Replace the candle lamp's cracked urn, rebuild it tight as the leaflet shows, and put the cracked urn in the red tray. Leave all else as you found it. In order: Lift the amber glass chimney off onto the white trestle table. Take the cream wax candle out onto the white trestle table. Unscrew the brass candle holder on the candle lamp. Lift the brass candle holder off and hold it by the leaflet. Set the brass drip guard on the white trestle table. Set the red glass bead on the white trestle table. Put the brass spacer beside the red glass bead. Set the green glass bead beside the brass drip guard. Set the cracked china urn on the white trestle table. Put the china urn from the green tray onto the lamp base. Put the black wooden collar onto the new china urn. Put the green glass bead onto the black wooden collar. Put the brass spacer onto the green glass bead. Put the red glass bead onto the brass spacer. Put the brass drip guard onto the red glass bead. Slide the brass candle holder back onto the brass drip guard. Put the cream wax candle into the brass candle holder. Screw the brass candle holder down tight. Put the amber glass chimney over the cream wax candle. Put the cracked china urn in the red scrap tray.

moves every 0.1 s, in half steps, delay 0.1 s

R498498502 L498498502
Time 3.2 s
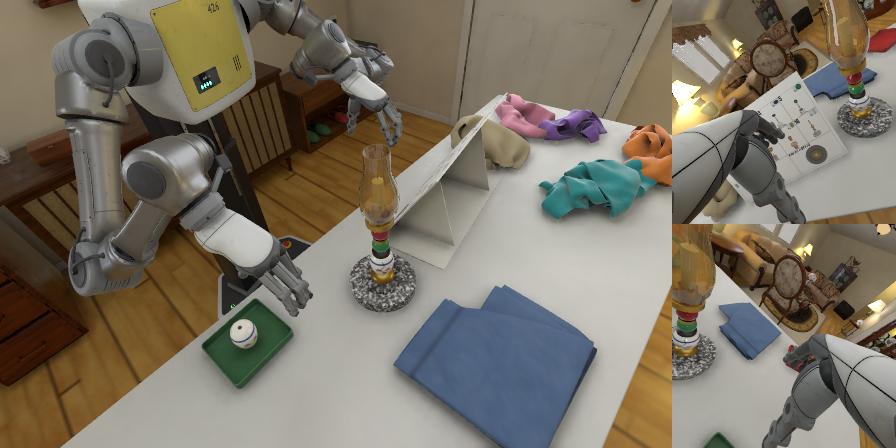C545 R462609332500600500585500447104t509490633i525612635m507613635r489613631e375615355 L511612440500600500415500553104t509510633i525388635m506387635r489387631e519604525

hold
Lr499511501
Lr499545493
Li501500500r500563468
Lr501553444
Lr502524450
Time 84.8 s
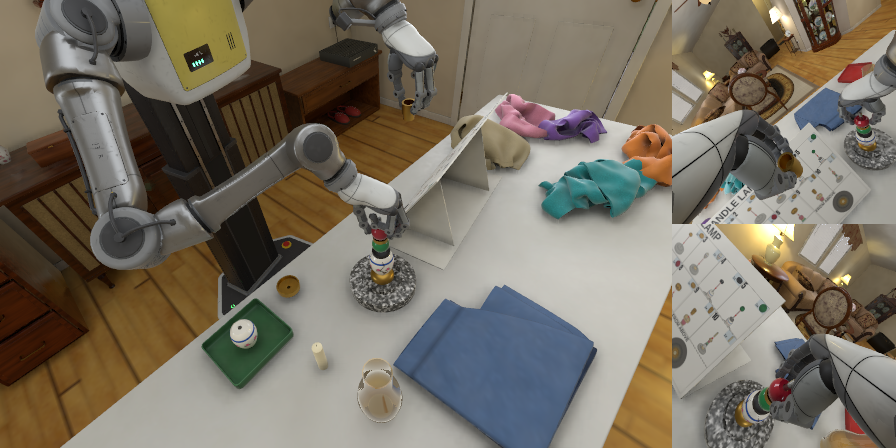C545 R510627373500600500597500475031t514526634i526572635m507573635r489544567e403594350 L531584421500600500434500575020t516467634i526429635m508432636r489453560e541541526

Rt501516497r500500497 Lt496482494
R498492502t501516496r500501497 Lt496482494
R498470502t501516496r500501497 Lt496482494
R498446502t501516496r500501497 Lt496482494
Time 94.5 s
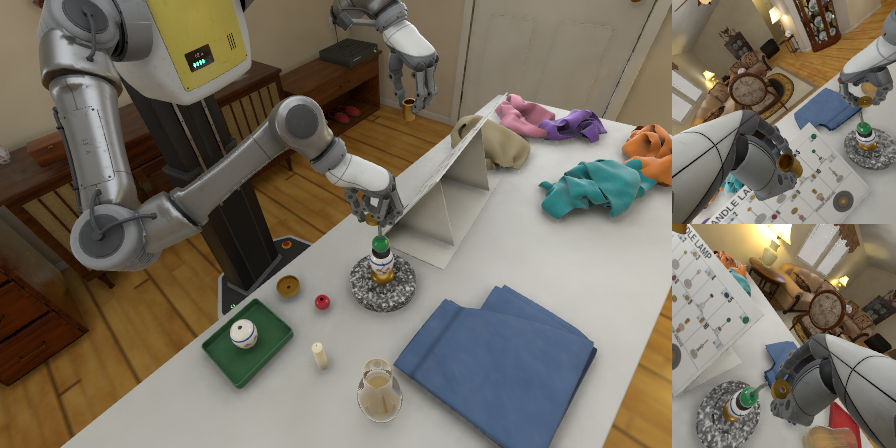C545 R505614366500600499597500475025t515529634i526570635m506570635r489547560e400588344 L531584421500600500434500575020t516468634i525429635m507432635r489453560e541541526

R446580464t500512497 Lt493482494
R446580476t500512497 Lt493482494
R441580486t500512497 Lt493482494
R438580493t500512497 Lt493482494
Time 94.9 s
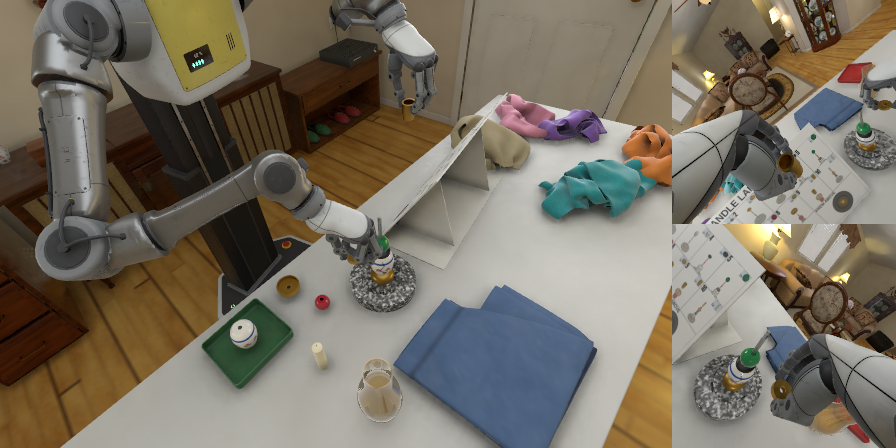C545 R494631358500600501597500475025t515529634i526570635m506570635r489547560e383592345 L531584421500600500434500575020t516468634i525429635m507432635r489453560e541541526

R436578501t500512497 Lt493482494
R435578509t500512497 Lt493482494
R441574516t500512497 Lt493482494
R451568516t500512497 Lt493482494
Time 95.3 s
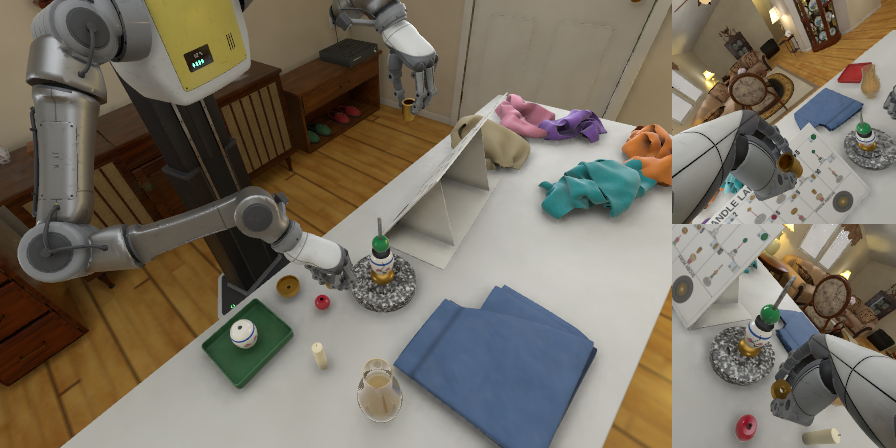C545 R479651358500600500597500475025t515529634i526570635m506570635r489547560e365599353 L531584421500600500434500575020t516468634i525429635m507432635r489453560e541541526

R469556512t499512497e476516522 Lt493482494
R485540507t499512497e493510514 Lt493482494
R494520504t499512497 Lt493482494
Rt499512497 Lt493482494
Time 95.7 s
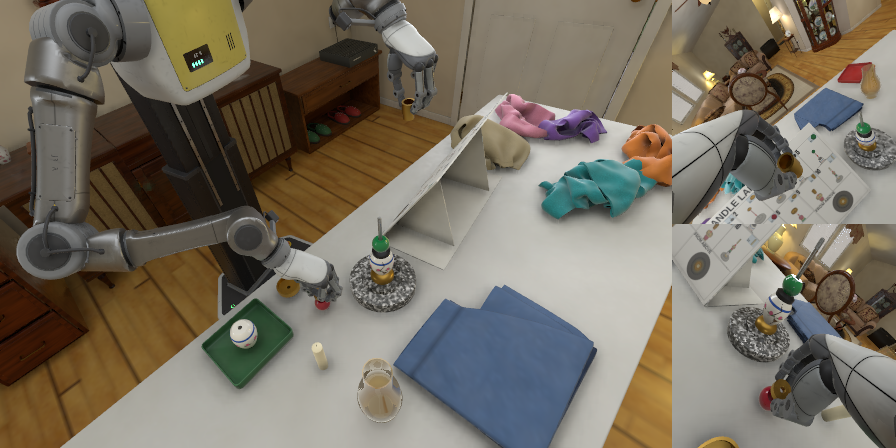C545 R473662361500600500597500475025t515529634i526570635m506570635r489547560e361602357 L531584421500600500434500575020t516468634i525429635m507432635r489453560e541541526

Rt499512497 Lt493482494
Rt499512497 Lt493482494
Rt499512497 Lt493482494
R500502502t499512497 Lt493482494
R500506502t499512497 Lt493482494
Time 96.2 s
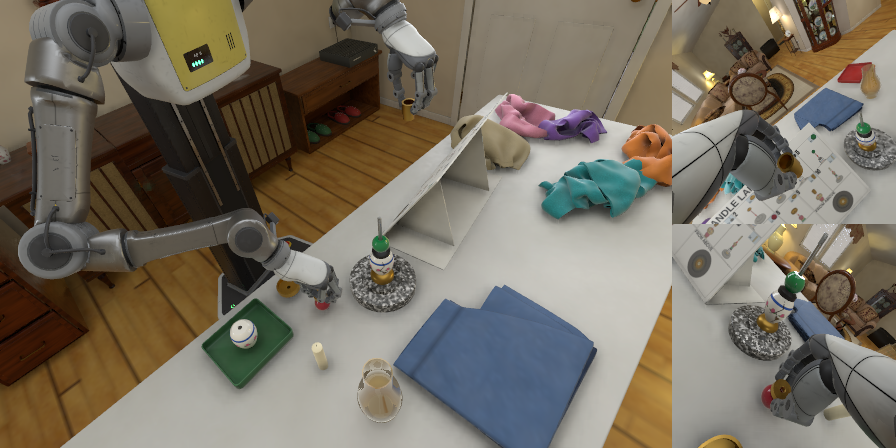C545 R473663361500600500597500475025t515529634i526570635m506570635r489547560e361602357 L531584421500600500434500575020t516468634i525429635m507432635r489453560e541541526

R500506502t499512497 Lt493482494
R498506502t499507498i500496499m500497499 Lt493482494
R498506502t500501500i500499500m500499500 Lt493482494
R500506502t500499500i500501500m500501500 Lt493482494
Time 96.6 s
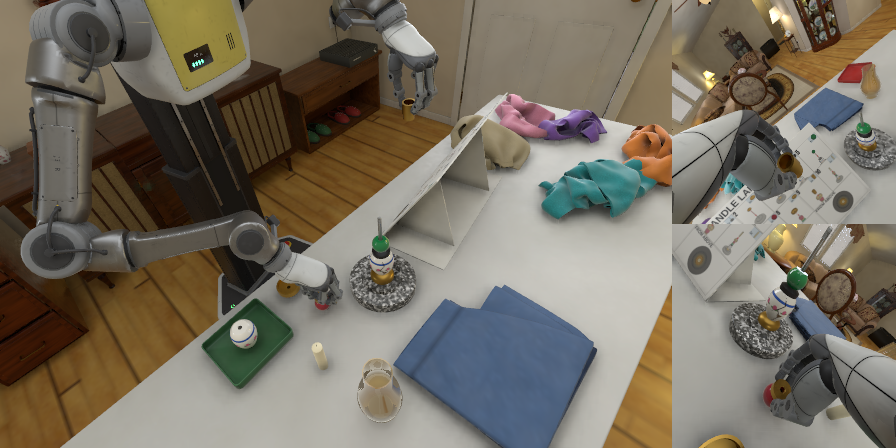C545 R473665361500600500597500475026t515528634i526570635m506570635r489547560e361602358 L531584421500600500434500575020t516468634i525429635m507432635r489453560e541541526

Lt493482494
Ri500501500m500501500 Lt493482494
Rt500499500i500502500m500501500 Lt493482494
Rt499496500i500504500m500504500 Lt493482494
Rt499494500i500507500m500507500r500498504 Lt493482494
Rt499496500r500497507 Lt493482494
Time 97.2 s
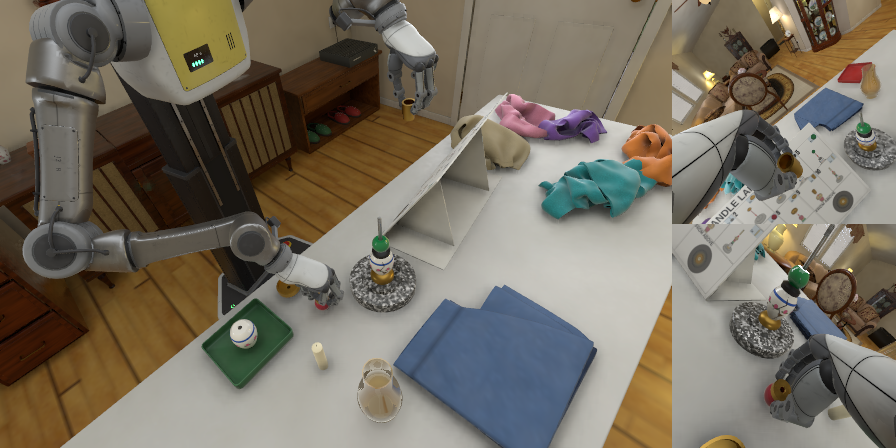C545 R473665361500600500597500475031t514525634i526573636m506573635r489547560e361603358 L531584421500600500434500575020t516468634i525429635m507432635r489453560e541541526

Rt500499500r500497507 Lt493482494
R498490502t500501500r500499506 Lt493482494
R498470502r500500504 Lt493482494
R504448500t500499500i500502500m500502500 Lt493482494
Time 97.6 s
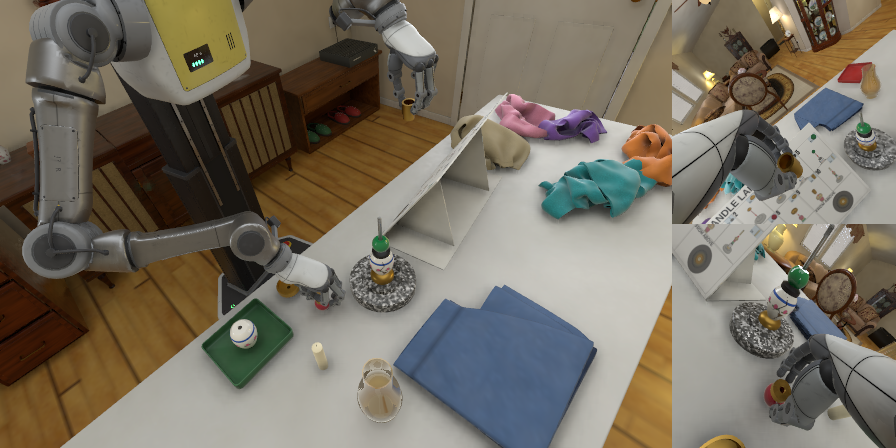C545 R473664361500600500597500475040t514522634i526578636m506579636r489543569e361602357 L531584421500600500434500575020t516468634i525429635m507432635r489453560e541541526

R518428495t500497500i500503500m500503500 Lt493482494
R535420491r500500501 Lt493482494
R551420488 Lt493482494
R561422488 Lt493482494
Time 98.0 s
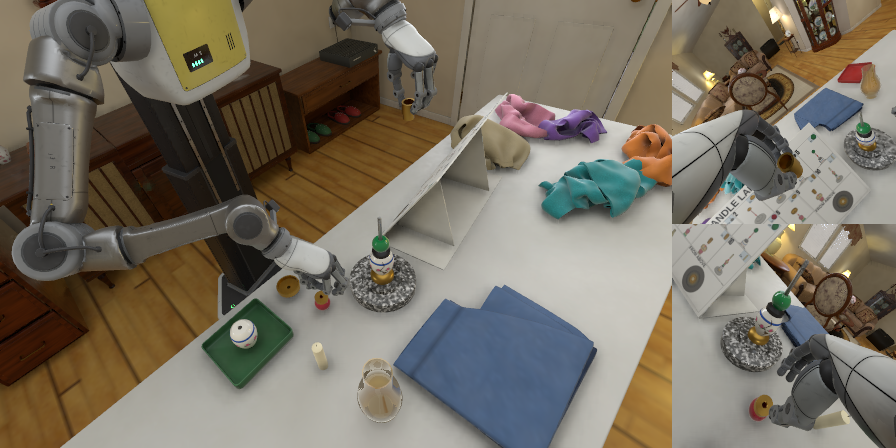C545 R477651359500600500597500475045t514520634i526581636m506581636r489544571e365598352 L531584421500600500434500575020t516468634i525429635m507432635r489453560e541541526

R565422495 Lt493482494
R562422505 Lt493482494
R559420514e578476480 Lt493482494
R556420524e579474484 Lt493482494
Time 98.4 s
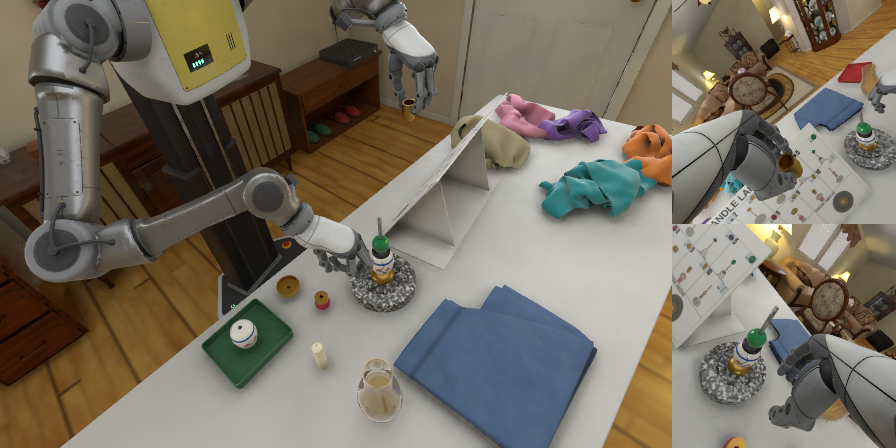C545 R492632358500600500597500475046t513520634i526581636m506582636r489544571e384592345 L531584421500600500434500575020t516468634i525429635m507432635r489453560e541541526

R552420532 Lt493482494
R547422542 Lt493482494
R545424549 Lt493482494
R538438551 Lt493482494
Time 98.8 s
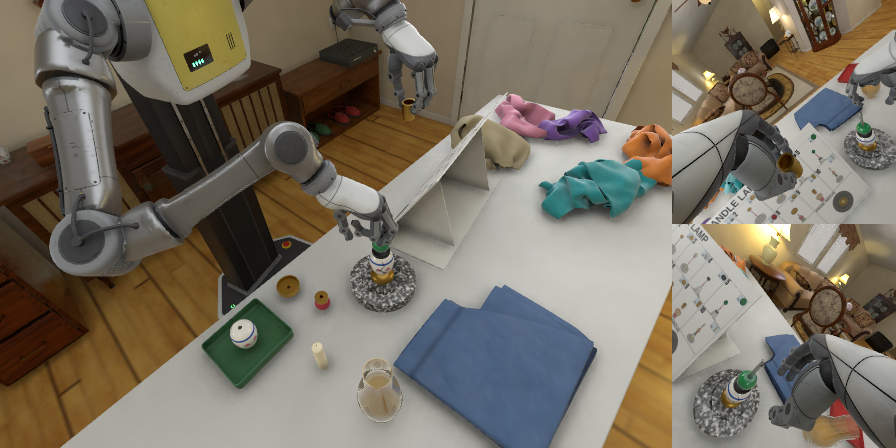C545 R503617364500600500597500475046t513520634i526581636m506582636r489544571e396589344 L531584421500600500434500575020t516468634i525429635m507432635r489453560e541541526

R527472540 Lt493482494i499511496
R516500527 Lt493482494
R505504512 Lt493482494
Lt493482494
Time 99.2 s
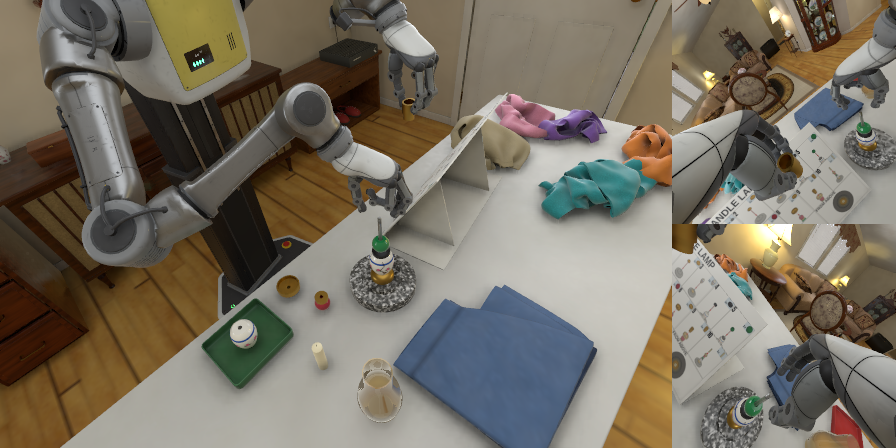C545 R510610373500600500597500475046t513520634i526581636m506582636r489544571e407588346 L531584421500600500434500575020t516468634i526430635m507432635r489453560e541541526

Lt493482494
Lt493482494
Lt493482494
Lt493482494
R498512502 Lt493482494
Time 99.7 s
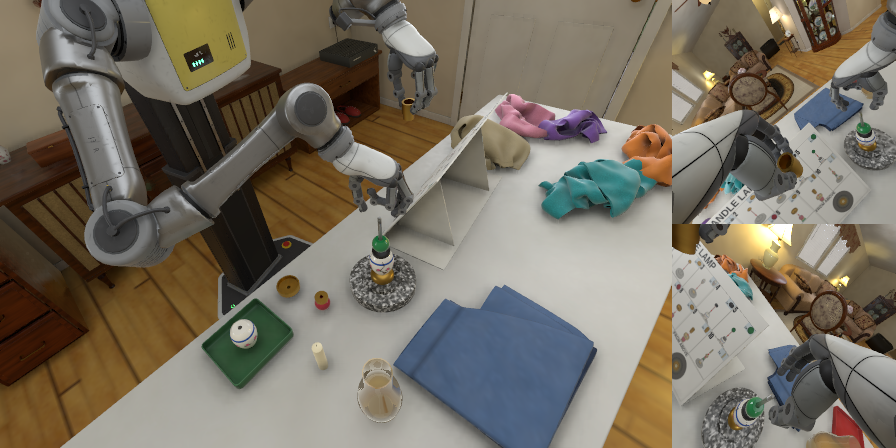C545 R510610373500600500597500475046t513520634i526581636m506582636r489544571e407588346 L531584421500600500434500575020t516468634i526430635m507432635r489453560e541541526

R498532502 Lt493482494
R498550502 Lt493482494
R498562502 Lt493482494
R498568502 Lt493482494
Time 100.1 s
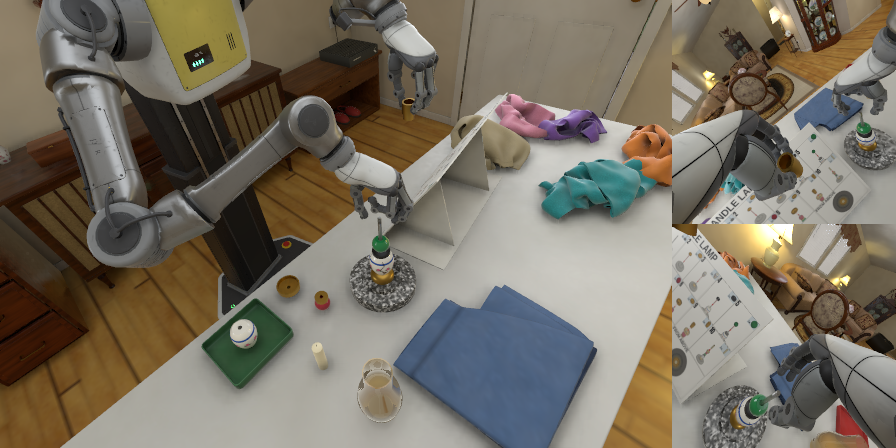C545 R510619373500600500597500475046t513520634i526581636m506582636r489544571e405592349 L531584421500600500434500575020t516468634i526430635m507432635r489453560e541541526

R498568502 Lt493482494
R498558500 Lt493482494
R498546500t500502500i500499500m500499500 Lt493482494
R498530502t501505500i500495500m500495500 Lt493482494
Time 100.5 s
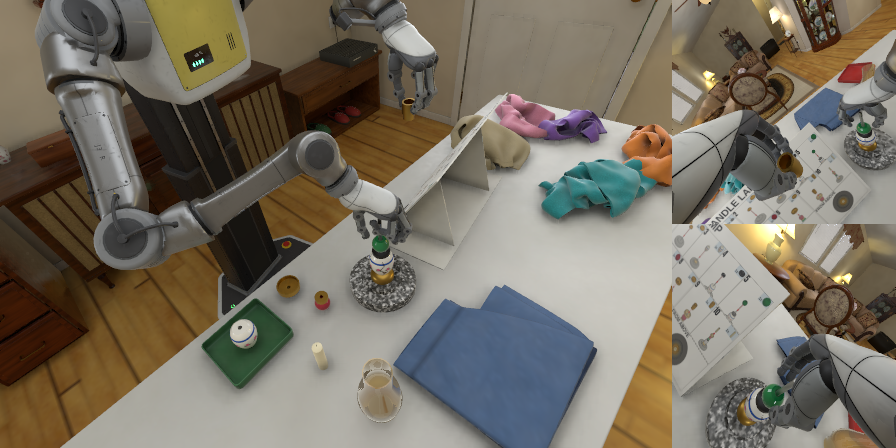C545 R510633373500600500597501475046t513520634i526581636m506582636r489544571e401597353 L531584421500600500434500575020t516468634i526430635m507432635r489453560e541541526

R498516502t501506500i500494500e500502502 Lt493482494
R498506502t501505500i500494500m500495500 Lt493482494
Rt500499500i500494500m500495500 Lt493482494
Rt500499500i500494500m500495500 Lt493482494
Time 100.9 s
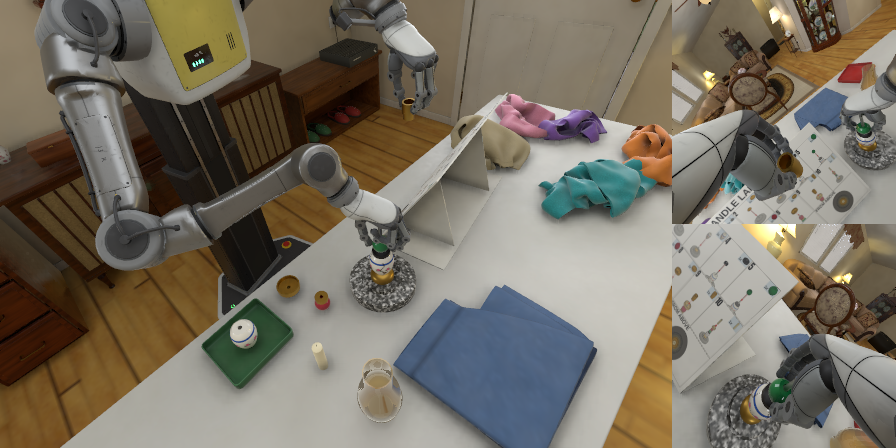C545 R510636373500600500597500475036t514524634i526576636m506577636r489544571e401598353 L531584421500600500434500575020t516468634i526430635m507432635r489453560e541541526

Ri500494500m500494500 Lt493482494
Ri500500499m500497500 Lt493482494
Rt501507499i499497499m500498499r500500499 Lt493482494
Rt501513498i499495499m500497498r500500497 Lt493482494
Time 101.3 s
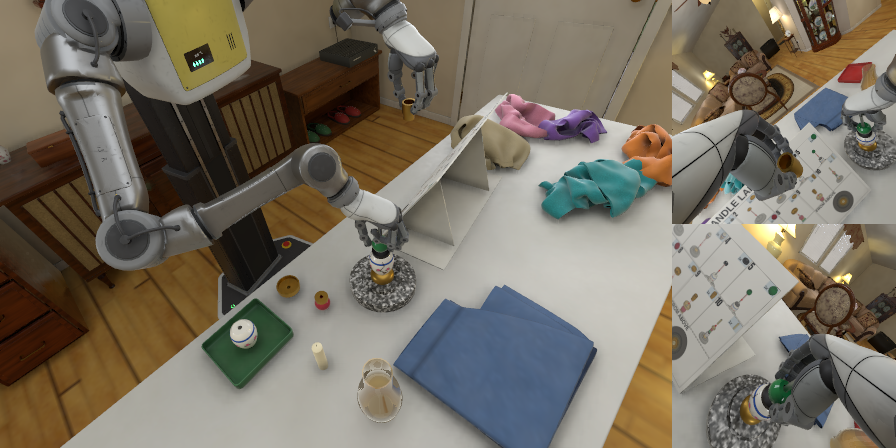C545 R510636373500600500597500475033t514522634i526572635m506572636r489544571e401598353 L531584421500600500434500575020t516468634i526430635m507432635r489453560e541541526

Rt501517496i499492498m500494497 Lt493482494
Rt501515497r500500497 Lt493482494
Rt501515497i499491498m500492498r500500497 Lt493482494
Rt501515497r500500497 Lt493482494
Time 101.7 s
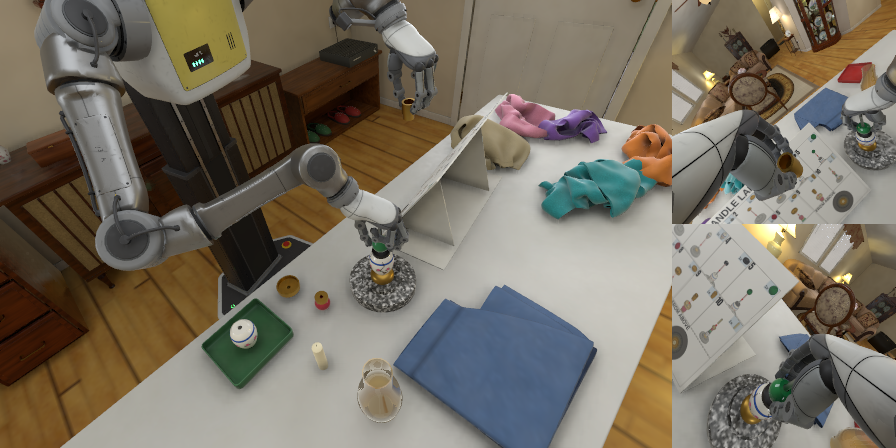C545 R510636373500600500597500475031t514525634i526571635m507572635r489544567e401598353 L531584421500600500434500575020t516468634i526430635m507432635r489453560e541541526

R498480500t501515497r500500497 Lt493482494m500506498
R498456500t501515497m500492497r500501497 Lt493482494
R498440502t501515497r500501497 Lt493482494
R498432502t501515497r500501497 Lt493482494
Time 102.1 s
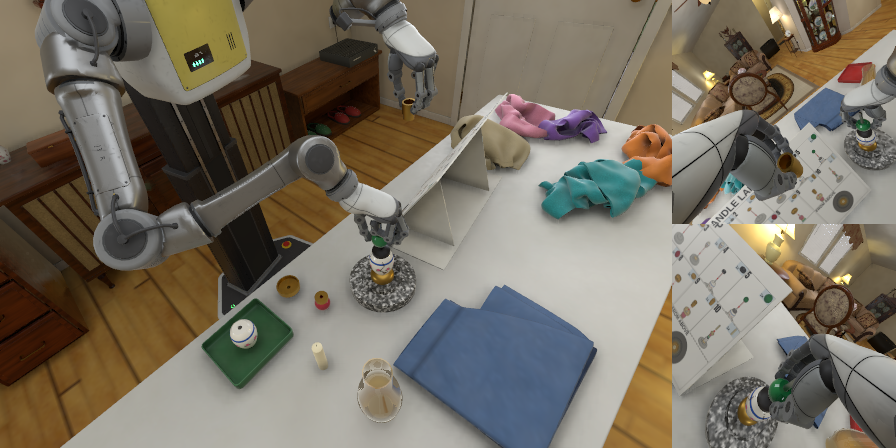C545 R510629373500600500597500475031t514525634i526571636m507572636r489545563e402595351 L531584421500600500434500575020t516468634i526430635m507433635r489453560e541541526

R498428502t501515497 Lt493482494
R498428500t501515496r500501498 Lt493482494
R498424500t501515496 Lt493482494
R498420502t501516497r500502499 Lt493482494
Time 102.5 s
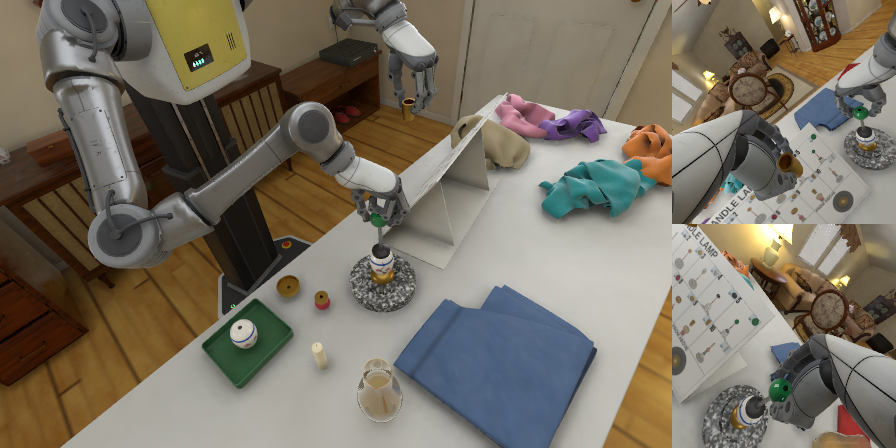C545 R510613373500600500597500475031t514525634i526571636m507572635r489546561e406590347 L531584421500600500434500575020t516468634i526430635m507433635r489453560e541541526

R478440504500502500500t501516497e507472480 Lt493482494
R451472508500504500500t501516497 Lt493482494
R433514509500504502500t501516497 Lt493482494
R429554511500504502500t501516497 Lt493482494
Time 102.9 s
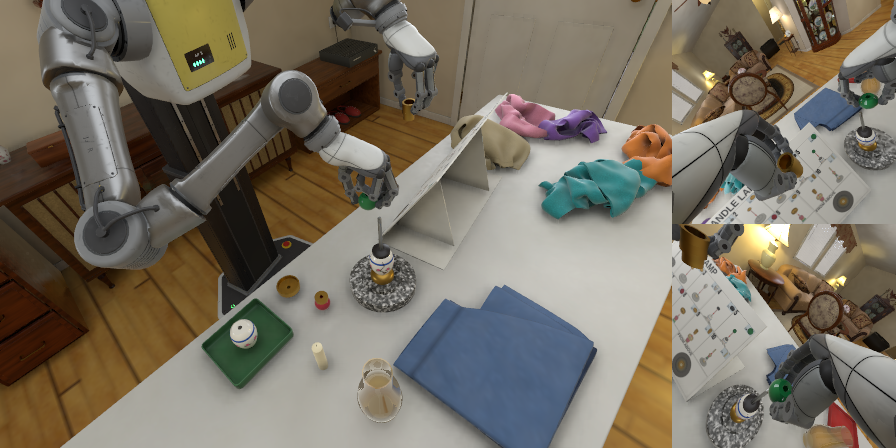C545 R501607374500600500596500473031t514524634i526570636m507572635r489547560e402588344 L531584421500600500434500575020t516468634i526430635m507433635r489453560e541541526

R427576511500506500500t501516497 Lt493482494
R429580511500506500500t501516497 Lt493482494
R429580511500506502500t501516497 Lt493482494
R431578513t501516497 Lt493482494
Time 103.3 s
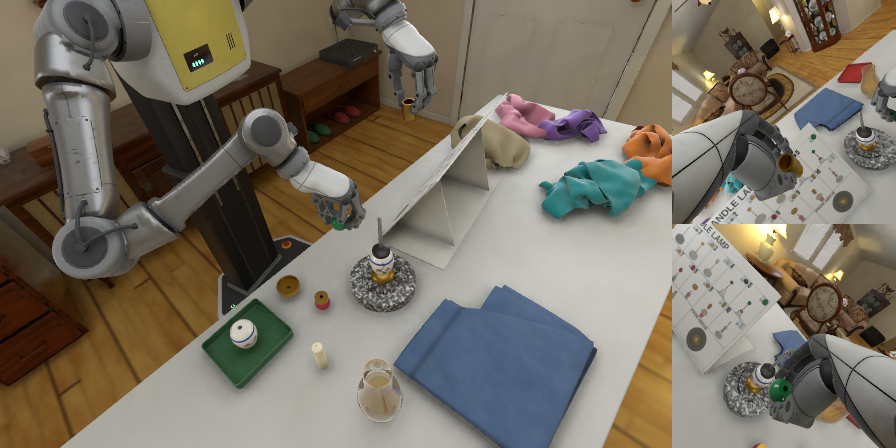C545 R486624376500600500595500468031t514524634i526570636m507572635r489547560e383597349 L531584421500600500434500575020t516468634i526430635m507433635r489453560e541541526

R435580511500504500500t502516496 Lt493482494
R445580510500506500500t502516496e432524529 Lt493482494
R459574507t502516496e450518524 Lt493482494
R474566504t502516497m499493498e466516522 Lt493482494
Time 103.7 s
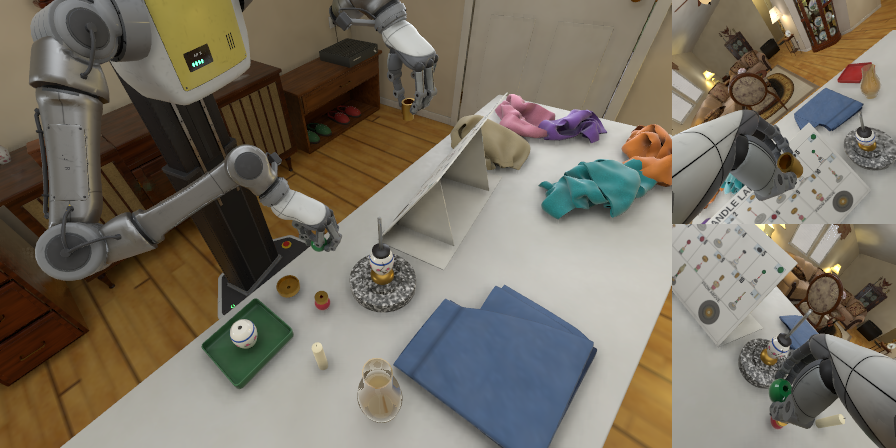C545 R474641378500600500594500465030t514524634i526570636m507572635r489547560e368602356 L531584421500600500434500575020t516468634i526430635m507433635r489453560e541541526

R486562503t502516497e478514520 Lt493482494
R494562502t502516497e488516521 Lt493482494
R498562502t502516496e492516522 Lt493482494
R498562502t502516496e496516522 Lt493482494
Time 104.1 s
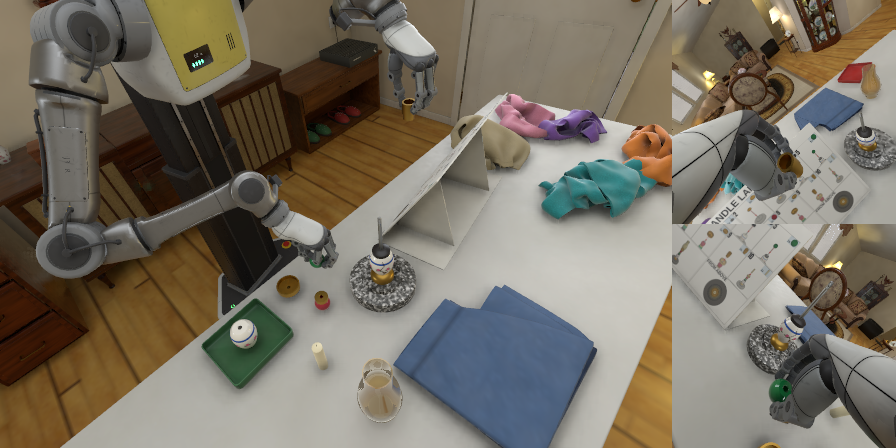C545 R472656378500600500594500466030t514524634i526570636m506572636r489547560e364606360 L531584421500600500434500575020t516468634i526430635m507433635r489453560e541541526

R498558502t502516496e497516520 Lt493482494
R498550502t501516496e499514520 Lt493482494m500506497
R498534502t501516497e501510514 Lt493482494
Rt501516497e502504504 Lt493482494
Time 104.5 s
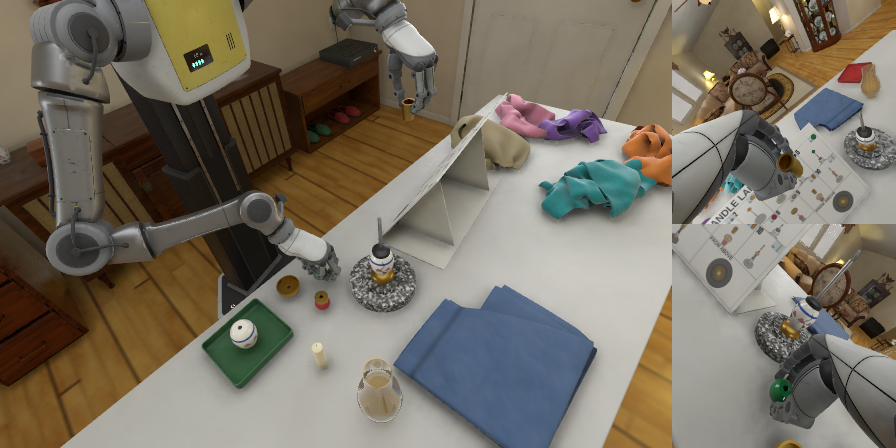C545 R472667378500600500594500466030t514525634i526570636m506572636r489547560e363608364 L531584421500600500434500575020t516468634i526430635m507433635r489453560e541541526

Rt501516497 Lt493482494m500505498
Rt501516496 Lt493482494
Rt501516496 Lt493482494
R500500502t501516496 Lt493482494
R500504502t501516497 Lt493482494
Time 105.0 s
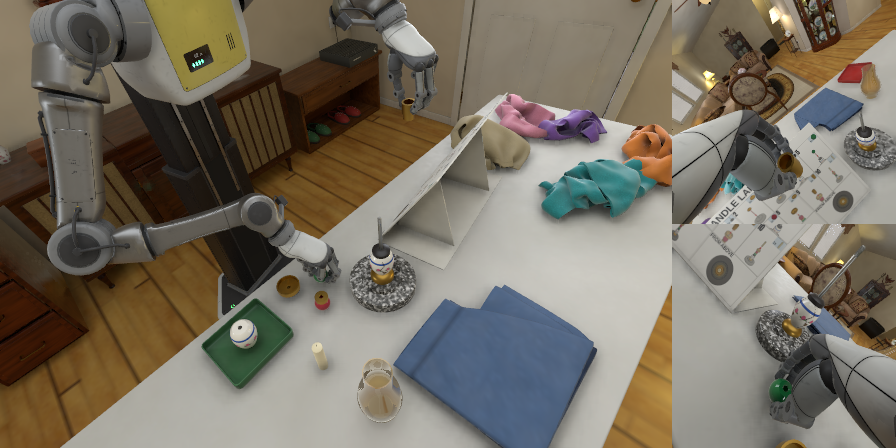C545 R472667378500600500594500465030t514525634i526570636m506572636r489547560e363609364 L531584421500600500434500575020t516468634i526430635m507433635r489453560e541541526

R500506502t501516497 Lt493482494
R498508500t501514497i498493498m500494498 Lt493482494
R498508500t500506499i499497499m500497499 Lt493482494
R498506502t500500499i501500500m500501500 Lt493482494
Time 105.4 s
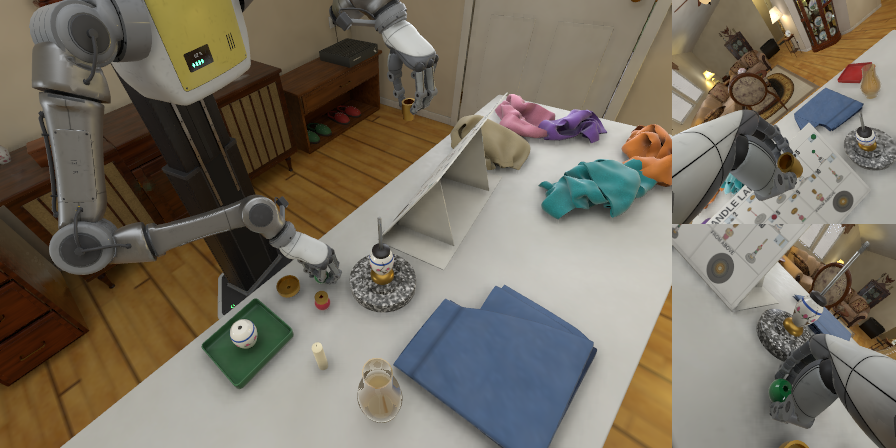C545 R472669378500600500594500465031t514524634i526571636m506572636r489547560e363609365 L531584421500600500434500575020t516468634i526430635m507433635r489453560e541541526

R498502502t500499500i501500500 Lt493482494
Ri500501500m500501500 Lt493482494
Rt500499500m500501500 Lt493482494
Rt500499500i500502500m500502500 Lt493482494
Rt499495500i500506500m500506500r500499502 Lt493482494
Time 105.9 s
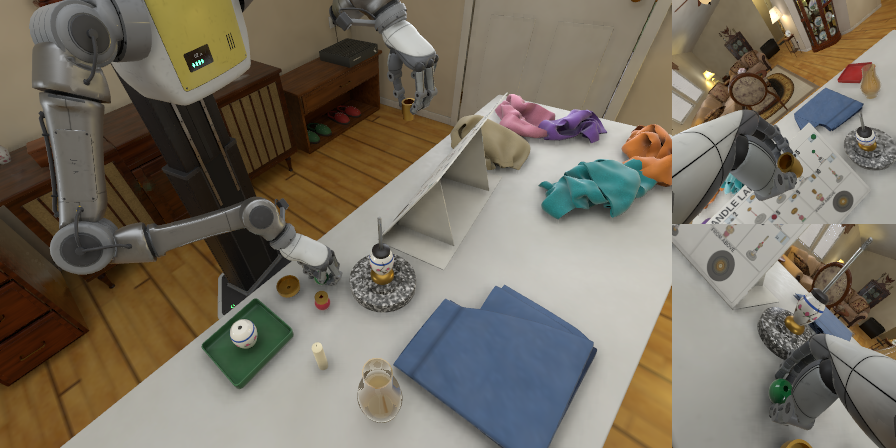C545 R472670379500600500594500465035t514522634i526572636m506574636r489547560e363609365 L531584421500600500434500575020t516468634i526430635m507433635r489453560e541541526

Rt499495500i500510500m500508500r500498505 Lt493482494
Rt500497500r500499506 Lt493482494
Rt500501500i499504500r500499506 Lt493482494
R500490502r500499505 Lt493482494
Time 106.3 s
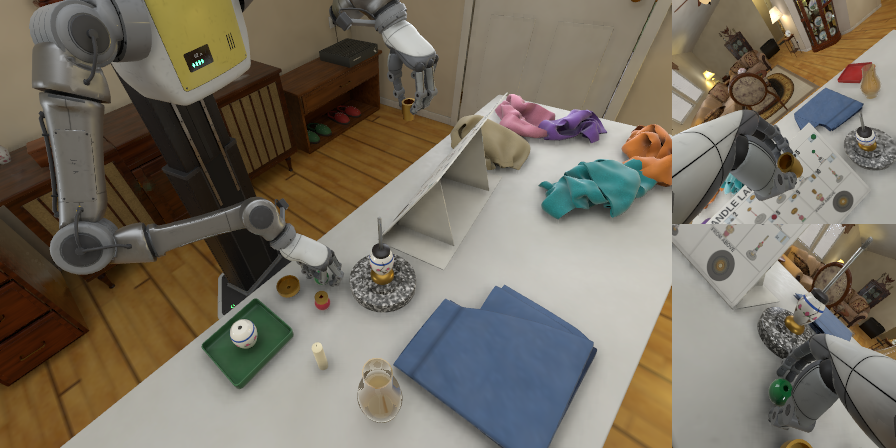C545 R472670378500600500594500465048t513518634i526582636m506582636r489545566e363609365 L531584421500600500434500575020t516468634i526430635m507433635r489453560e541541526

R500468502r500498504 Lt493482494
R500444500t500501500r500499503 Lt493482494
R498426500e508478471 Lt493482494
R498412502t500498500i500502500m500502500r500500501e511474465 Lt493482494
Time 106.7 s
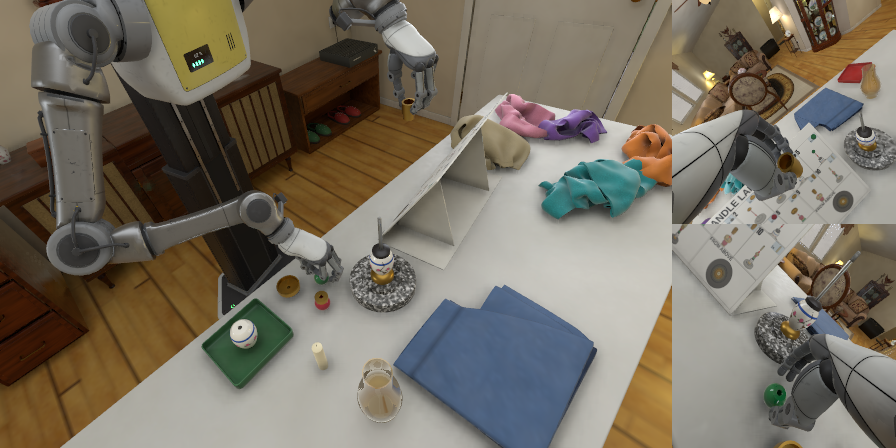C545 R472661378500600500594500465046t513519634i525582636m506582636r489544571e363606362 L531584421500600500434500575020t516468634i526430635m507433635r489453560e541541526

R498404502t499495500i500505500m500505500e517474465 Lt493482494
R500398502t499492500i500508500m500508500e523474464 Lt493482494
R500396502e529474464 Lt493482494
R508398499502500500500e537472465 Lt493482494
